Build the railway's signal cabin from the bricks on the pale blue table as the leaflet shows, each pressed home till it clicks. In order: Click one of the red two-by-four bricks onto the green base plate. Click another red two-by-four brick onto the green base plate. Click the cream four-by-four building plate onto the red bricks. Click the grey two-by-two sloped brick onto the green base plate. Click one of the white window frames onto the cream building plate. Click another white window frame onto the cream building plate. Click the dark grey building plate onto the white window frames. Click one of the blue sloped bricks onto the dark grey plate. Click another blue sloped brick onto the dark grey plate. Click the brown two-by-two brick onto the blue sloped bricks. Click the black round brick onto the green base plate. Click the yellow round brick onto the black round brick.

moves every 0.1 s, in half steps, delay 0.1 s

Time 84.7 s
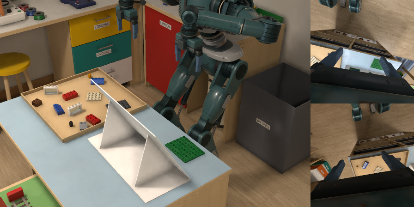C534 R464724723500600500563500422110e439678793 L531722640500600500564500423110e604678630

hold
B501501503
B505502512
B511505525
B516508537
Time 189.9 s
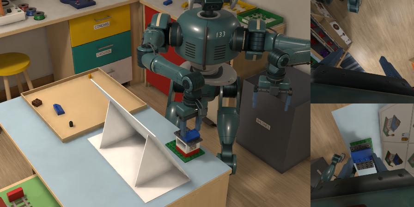C534 R530753570499600500417499444056e489706632 L610748602500600500599500483110e672704641

R500542498506500501500
R500546498
R500546500504500501500
hold
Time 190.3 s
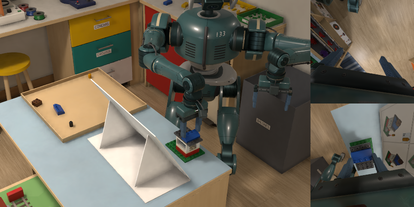C534 R530754569498600501417499444056e491707632 L610748602500600500599500483110e672704641

hold
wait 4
R500524500500500500500
R500504500498500498510
R500500500498500498505
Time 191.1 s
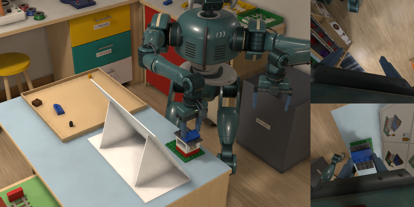C534 R530754569499600501417499444056e490707632 L610749602500600500599500483110e672704641

hold
hold
hold
hold
R495478507500504500500
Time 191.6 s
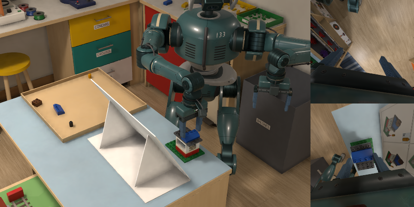C534 R530754570500600500417500444061e489707632 L610748602500600500599500483110e672704641

R489456518500508500500
R474454544500518500500
R459470572500524500500
R448486588500528500500
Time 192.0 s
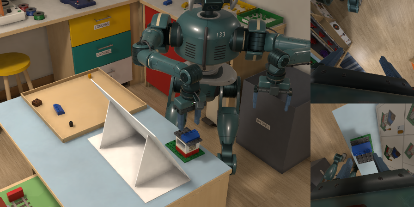C534 R526746576499600500412499452061e476703635 L610748601500600500599500483110e672704641

R447496594500528500500
R449500595502528500500
R447500594502530500500
R447500594502530500500
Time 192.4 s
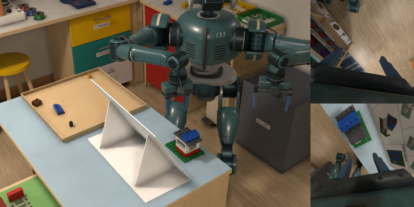C534 R515745596499600499404499472061e455703646 L610748602500600500599500483110e672704641

R447500594502528500500
R445502592502528500500
R439502591502530498500
R434504586502530498500e435500582
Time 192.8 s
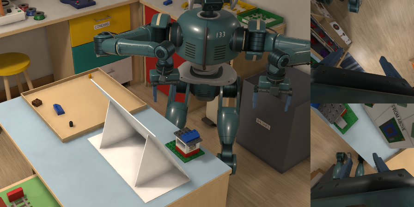C534 R503745616500600499400499493061e439704660 L610748602500600500599500483110e672704641

R429504581502528500500e438506589
R424504574502528500500e443512596
R417506569502528500500
R410508559502528500500
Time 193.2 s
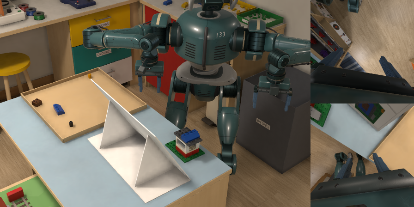C534 R489746632500600499401500512061e429705675 L610748602500600500599500483110e672704641

R406510551502528500500
R400510539502530500500
R398510529502528500500
R397512519500528500500
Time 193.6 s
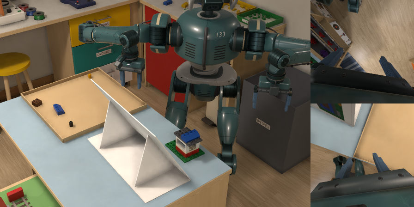C534 R469747643500600500406500533061e422710699 L610748602500600500599500483110e672704641

R394512512500528502500
R394512504502528502500
R395514496502528500500
R394514490500528500500
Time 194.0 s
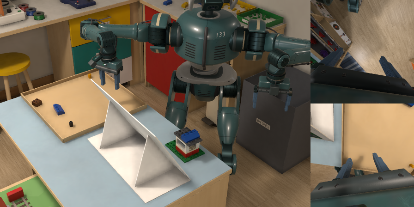C534 R443750646500600501416500554061e421714716 L610748602500600500599500483110e672704641

R395514486500528502500
R395512484500528502500
R395514484500528502500
R395514484500528502500
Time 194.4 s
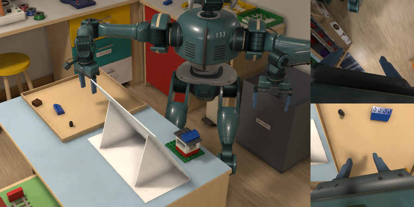C534 R420753643501600501430500571061e421715716 L610748602500600500599500483110e672704641

R397514484500528502500
R405516483498526500500
R415518485498524500500
R439524487500520502500
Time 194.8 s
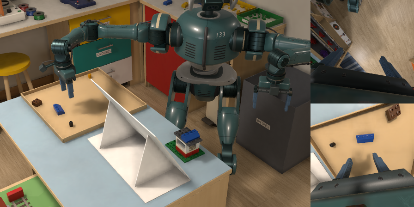C534 R399757640501600500445500584061e421715710 L610748602500600500599500483110e672704641

R463530491500514502500
R483524493500506502500
R494514497500502502500
R500506498
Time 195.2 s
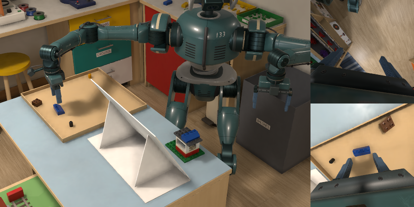C534 R391762639501600501453500588061e421715708 L610748602500600500599500483110e672704641

R500502498
hold
hold
hold
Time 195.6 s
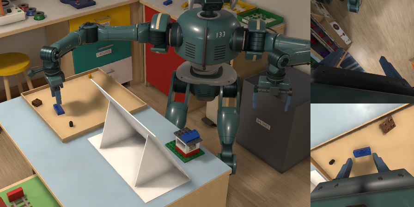C534 R391762639500600500453500588061e421715708 L610748601500600500599500483110e672704641

R502524500
R502546498
R500546498502500498500
R500534498
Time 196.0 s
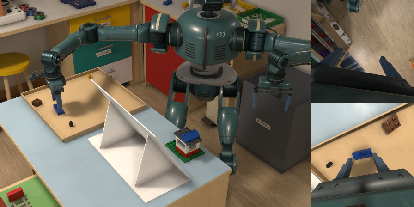C534 R391769639500600501453500588061e421716708 L610748602500600500599500483110e672704641

R500518500
hold
hold
hold
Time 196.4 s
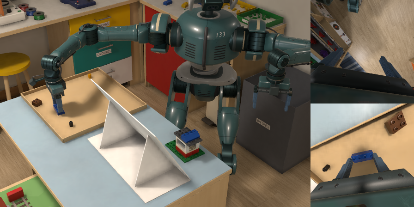C534 R391772639501600501453499588061e421717707 L610748602500600500599500483110e672704641

R500500500498500500460
R500500500498500500460
R500500500500500500460
R500500500500500500490
R500500500500500500490
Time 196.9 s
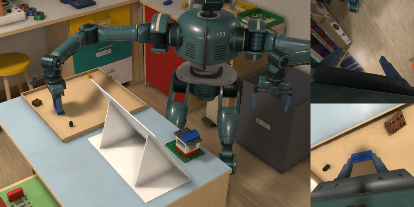C534 R391772639501600501453500588056e421717708 L610748602500600500599500483110e672704641

R500500500500500500490
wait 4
R500474500
R506448499500498500500
R529430499500488500500
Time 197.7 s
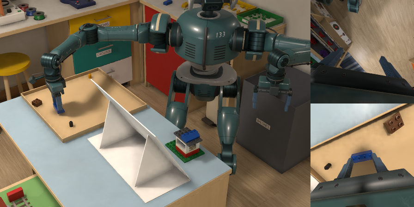C534 R392766639501600501453500588056e421716708 L610748602500600500599500483110e672704641

R553428499500478500500
R579444500502472500500
R598464499502468500500
R604474498500468500500
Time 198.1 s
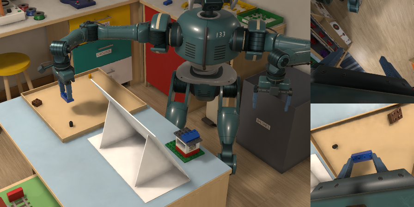C534 R408754638500600501436499577056e421715710 L610748602500600500599500483110e672704641

R606476498500470498500
R606478496500470498500
R607478494500468498500
R607478492500468498500
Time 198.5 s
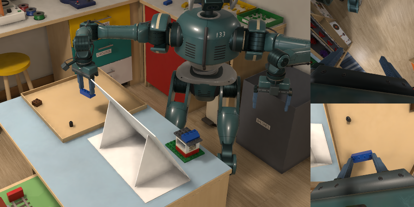C534 R428749638499600500422499563056e421714710 L610748602500600500599500483110e672704641

R607478490502468498500e503492462
R606478484500468498500e505484448
R605480478500468500500e507484436
R604482472500468500500
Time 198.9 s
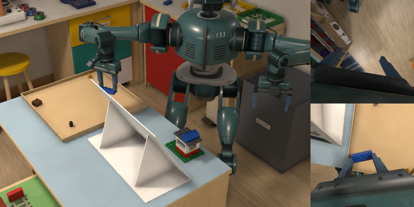C534 R454744634499600500408499539056e422712698 L610748602500600500599500483110e672704641

R601484467500470498500
R599484458500470498500
R596486452500468498500e537474407
R593486445500468498500e544470408
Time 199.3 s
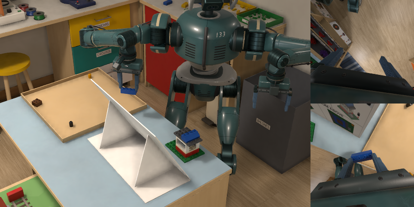C534 R475741625499600501401499517056e428708678 L610749602500600500599500483110e672704641

R590488441498468500500e552464414
R585490434498468500500e557460421
R579492429498470500500e564470422
R577494422498470500500e570484423
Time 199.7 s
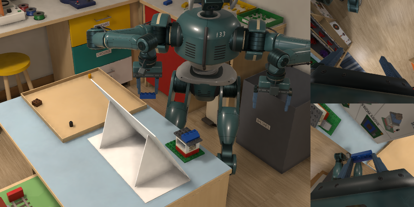C534 R492738613499600501400499496056e436702664 L610748602500600500599500483110e672704641

R573496419498470500500e576492426
R571496417498468498500e581494431
R571496419498468498500e586492438
R569496421498470500500
